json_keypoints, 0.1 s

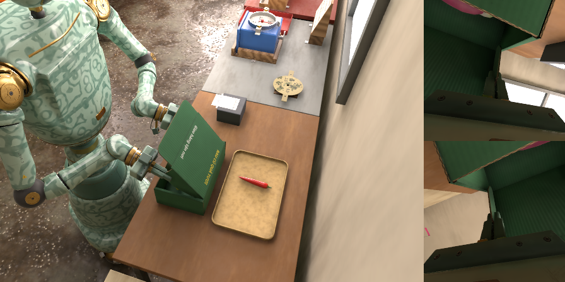R 481 -147 170, 95 -8 -29, 11 99 10, 2. L 482 99 171, 94 10 -32, -14 99 -9, 2. Base. Camera 812 -713 1113, -20 62 -76, 95 31 1
{"right": {"points": [366.5, -137.5, 205.4, 479.6, -158.2, 169.3, 482.1, -136.1, 171.6]}, "left": {"points": [368.5, 86.9, 209.0, 480.1, 110.5, 170.2, 483.2, 88.5, 172.2]}, "base": [0.0, 0.0, 0.000]}

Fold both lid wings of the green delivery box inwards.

{"right": {"points": [351.2, -149.1, 169.2, 469.1, -163.1, 149.0, 469.9, -143.2, 150.1]}, "left": {"points": [353.1, 98.0, 171.9, 470.0, 116.4, 149.8, 471.6, 96.4, 150.6]}, "base": [0.0, 0.1, 0.000]}
